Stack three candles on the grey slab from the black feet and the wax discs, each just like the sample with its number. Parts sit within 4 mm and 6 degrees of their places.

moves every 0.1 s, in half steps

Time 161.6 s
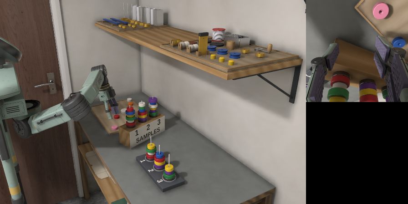C523 R444672618523597491533501594060e421622534

R512526630500508497500
R514526631503508497500
R514526631503506497500
R514526629502506496500
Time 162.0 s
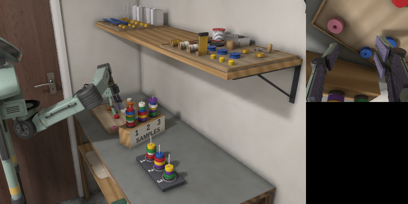C523 R447677646524597489538501592060e429623562

R514526631500506497500
R515528633502506499500
R512528630503504497500
R512524617503502497500
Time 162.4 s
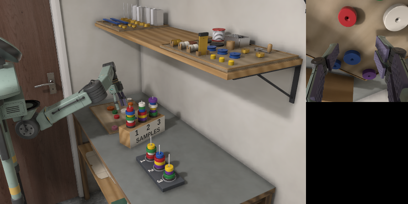C523 R449683672524596488543501590060e428628590

R510520600503502497500
R509516572
R508510549
R507504523
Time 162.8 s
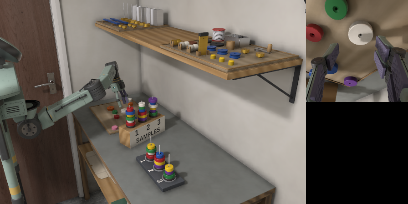C523 R451686689524596488544500590060e424633606

hold
hold
R500500500500500500500
hold
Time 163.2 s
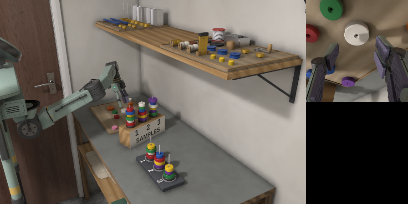C523 R451686689525596488544500590060e424633607

hold
R502518499
R503536497
R503548497
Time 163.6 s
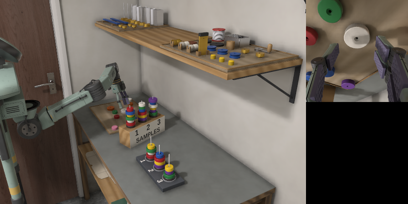C523 R451690689525596488544500590060e424635607

R502544499
R500532500
R500514500500500500460
R500504500500500500460
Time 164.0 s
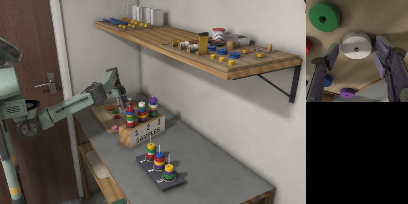C523 R451697689525596488544500590060e425637607

R500502500500500500460
R500500500500500500460
R500500500500500500460
R500500500500500500490
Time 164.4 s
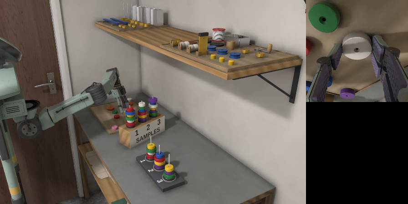C523 R451697689525596488544500590049e426638607

R500500500500500500490
R500500500500500500490
R500496500
R499478498
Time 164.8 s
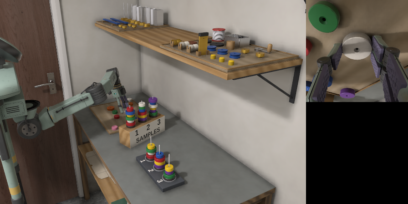C523 R451697689525596488544500590048e426638607

R498456491
R492442454
R483440414
R477446385
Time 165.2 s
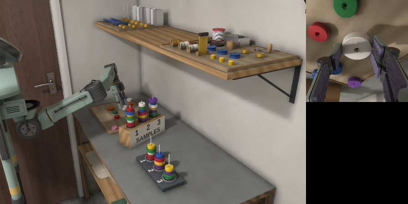C523 R449686681525596489543499590048e427630597

R475454371
R475464368
R472466365e506486370
R471466363e504506371
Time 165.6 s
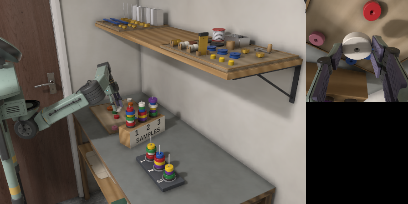C523 R444678653526596489543499590048e429623570

R474468366e493506376
R475468365e479496375
R475468365
R479468367
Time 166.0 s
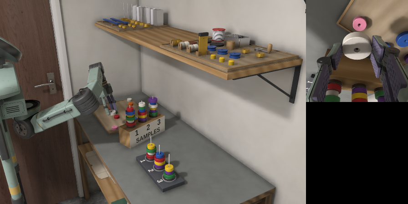C523 R438671626526596489543499590048e425623543

R487468363e439494373
R499470362e432504376
R512472362
R528476364e428524396
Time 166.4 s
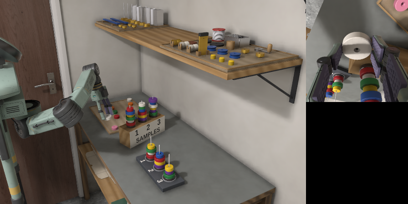C523 R438664597525596489543499590048e412625516

R542478368e421514410
R555478375e414496426
R569482379e429502443
R581486386
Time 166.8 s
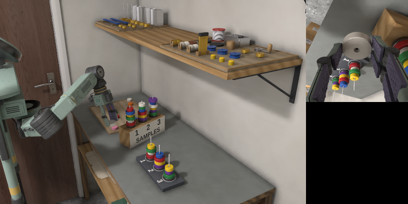C523 R449660571524596489543500590048e395627500

R591490394
R600492402
R603494408
R608494408
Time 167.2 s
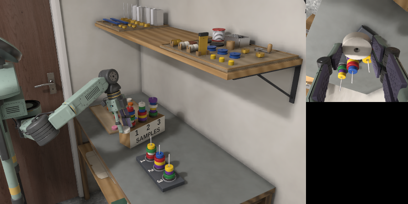C523 R469658550524596489544500590048e394632497

R607494412
R610494410
R610496410
R608498411
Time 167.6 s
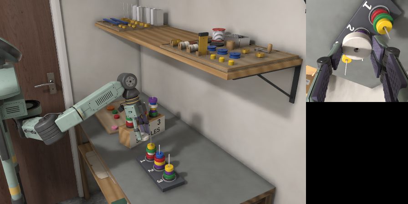C523 R491657530524597489544500590048e401633502

R605500414
R598506420
R585512431
R561514452
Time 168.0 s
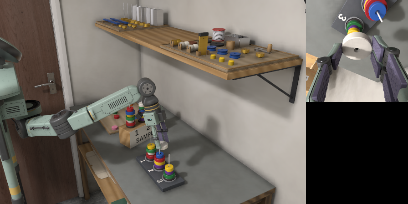C523 R510658514524597489544499590048e412633512

R542512469
R521508487
hold
hold
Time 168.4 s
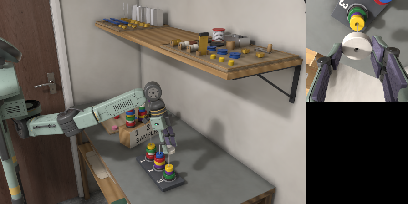C523 R516660509525596488544500590048e416633517

R500500500
hold
R502510499
R503518500
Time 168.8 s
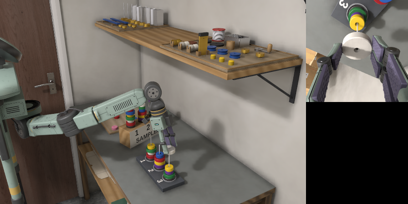C523 R516660509525596488544500590048e416634517

R500526500
R500532500
R500548500
R501562502
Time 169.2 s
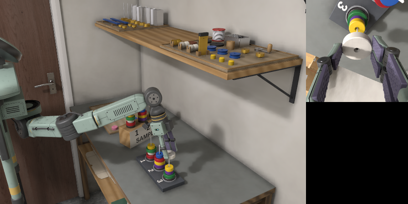C523 R516667509525596488544500590048e415637514

R500564500
R500552500
R500530500
R500512500500500500510
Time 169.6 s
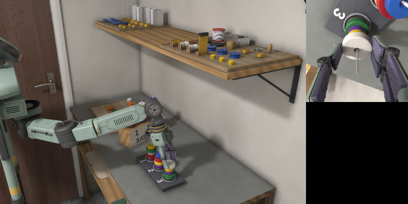C523 R516678509525596488544500590048e414643510

hold
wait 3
R500500500
hold
hold
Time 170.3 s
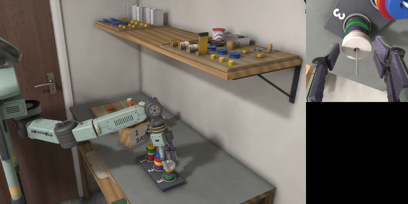C523 R516678509525596488544500590058e414643510

R500482500
R500456500
R498420501
R494396505
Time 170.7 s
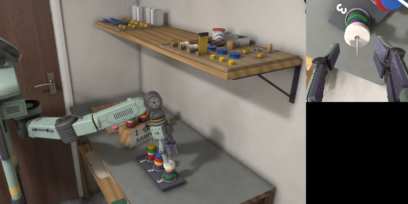C523 R516667509525596488544500590058e415639512

R474386522
R452398542
R426432562
R410470576500498500500e446492444
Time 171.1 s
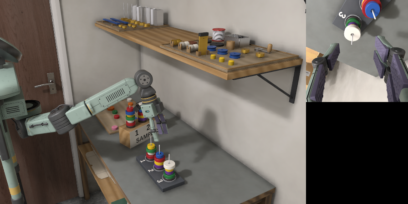C523 R504649519526596488543500590058e410628512

R401500581
R398514584500498500500
R398520584
R398520587501498502500
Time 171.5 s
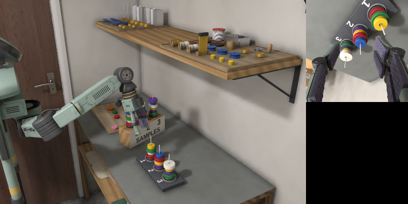C523 R484651537527595487542500591058e398629501

R396518588
R398518587501498502500
R399520585
R399520591501498502500
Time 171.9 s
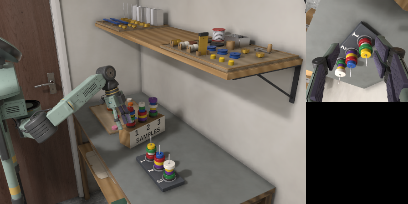C523 R463655555528595487541500591058e393628497

R407522594501498502500
R415526601501496502500
R427530611
R441532615
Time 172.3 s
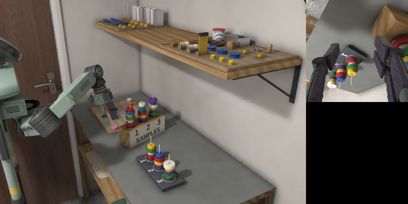C523 R447659577529595487539500592058e396625501

R461536622501498502500
R477538626
R497540630e583490598
R516540627502498499500e592518605
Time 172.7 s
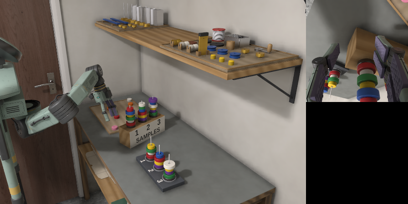C523 R443667602529595487539501592058e410619519

R531544624502496499500e585526609
R544544621
R552542617502498499500
R557540614
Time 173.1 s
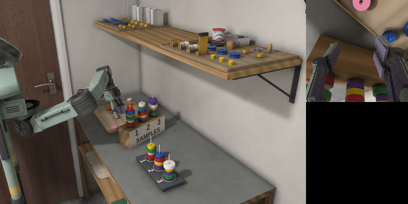C523 R453676627529595487537502593058e425623542

R559542613503498497500
R560542612
R551538598
R544532584500498497500
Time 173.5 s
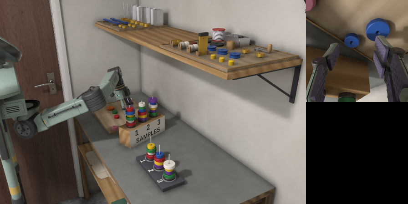C523 R464683648529595487537501593058e431628565

R534524563
R523518541
R511508519503498497500
R504504507
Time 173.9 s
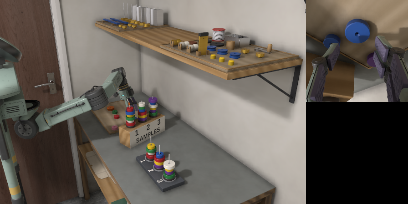C523 R468686656530595488536501593058e432631575

hold
hold
hold
hold
R500518500
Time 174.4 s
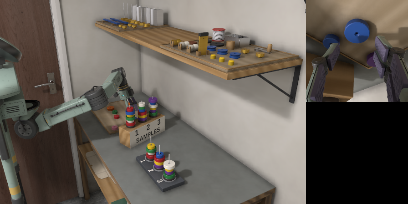C523 R468686656530595488536500593058e432631574

R500538500
R500548500
R500544500
R500530500
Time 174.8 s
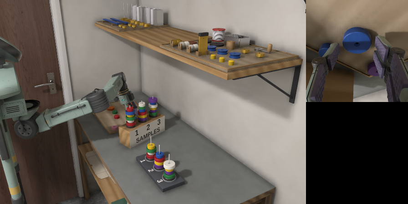C523 R468695656530595488536500593058e434635574

R500516500500500500460
R500504500500500500460
R500500500500500500460
R500500500500500500460
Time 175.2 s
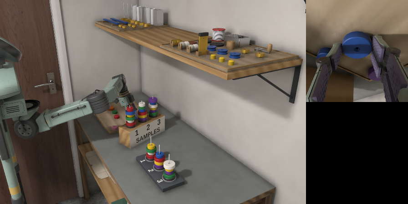C523 R468697656530594488536500593049e434636574

R500500500500500500490
R500500500500500500490
R500498500500500500490
R500480500
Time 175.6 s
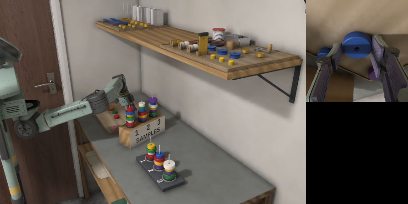C523 R468697656530594488536500593048e434636574

R498460494
R481442466
R463436434
R454438408
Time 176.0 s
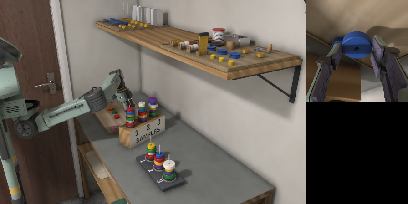C523 R465686649531594489536500593048e432630567

R445448394e477470395
R441456390
R441458387
R441458384
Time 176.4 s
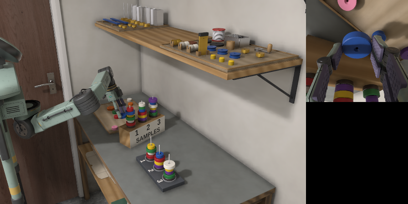C523 R453676627532594489535499594048e425624544

R443460383
R450462382
R460462381
R478462378
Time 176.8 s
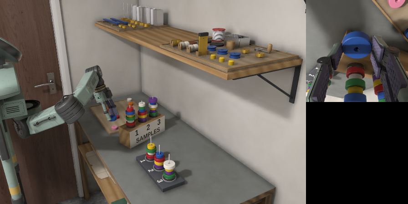C523 R442667603531594489535499594048e413622520

R497464375
R527470376
R556476385e438518435
R583486404e453500461
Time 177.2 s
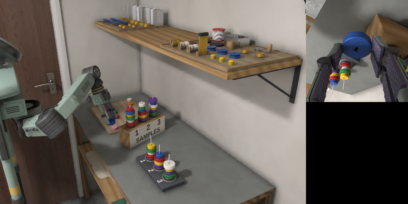C523 R447661578530595489536499593048e399628503

R602490416e479504482
R614496430e506514498
R618500434
R619500436499500498500
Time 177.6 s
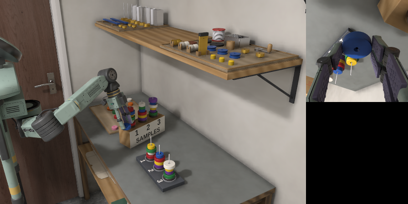C523 R469660562529595488536500593048e398629501

R618500437
R607500446
R588500455
R566500466
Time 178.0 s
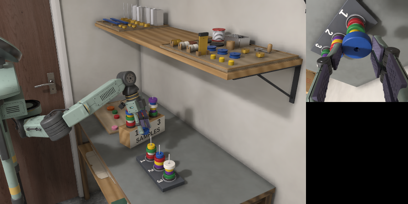C523 R491660550529595488536501593048e405631506

R544502477
R522502489
hold
hold
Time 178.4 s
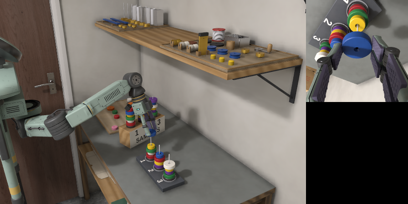C523 R496660547530595488536500593048e407632507

hold
R503508500
R502516499
R502520499
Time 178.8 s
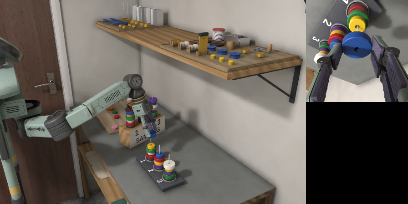C523 R497662547530595488536500593048e407632507

R500522500
R500534500
R500546500
R500548500
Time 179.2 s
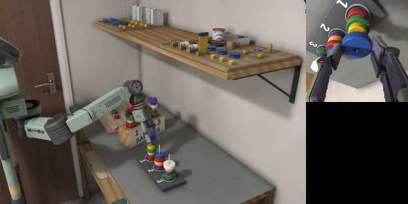C523 R497670547530595488536500593048e407636505

R500540500
R500526500
R500512500500500500510
R500502500
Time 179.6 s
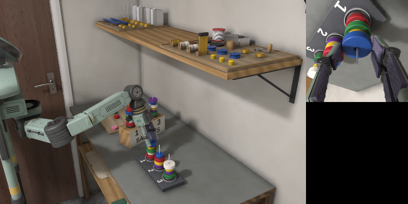C523 R497674547530595488536500593052e406638504

hold
hold
hold
hold
R484488506
